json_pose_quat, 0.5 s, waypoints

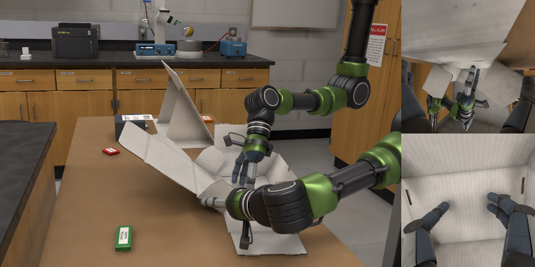R 462 -11 21, 24 -5 -97, -5 -100 4, 70, tips 0 -44 145, 12 42 146, -12 43 147. L 480 147 31, -23 -81 -54, 94 -32 8, 126, tips 0 102 127, 12 -101 129, -12 -100 130. Base. Camera 692 947 464, -12 -95 -29, -99 11 3
{"right": {"position": [0.462, -0.011, 0.021], "rotation": [0.021, 0.992, -0.025, 0.122], "gripper": 0.070, "thumb": [0.000, -0.044, 0.145], "index": [0.012, 0.042, 0.146], "middle": [-0.012, 0.043, 0.147]}, "left": {"position": [0.480, 0.147, 0.031], "rotation": [0.306, 0.726, 0.495, -0.366], "gripper": 0.126, "thumb": [0.000, 0.102, 0.127], "index": [0.012, -0.101, 0.129], "middle": [-0.012, -0.100, 0.130]}, "base": [0.000, 0.000, 0.000]}

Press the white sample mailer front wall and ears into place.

{"right": {"position": [0.461, -0.012, 0.010], "rotation": [0.019, 0.992, -0.023, 0.122], "gripper": 0.072, "thumb": [0.000, -0.047, 0.146], "index": [0.012, 0.043, 0.146], "middle": [-0.012, 0.040, 0.148]}, "left": {"position": [0.487, 0.124, 0.023], "rotation": [0.284, 0.737, 0.488, -0.371], "thumb": [0.000, 0.103, 0.127], "index": [0.012, -0.102, 0.128], "middle": [-0.012, -0.102, 0.128]}}
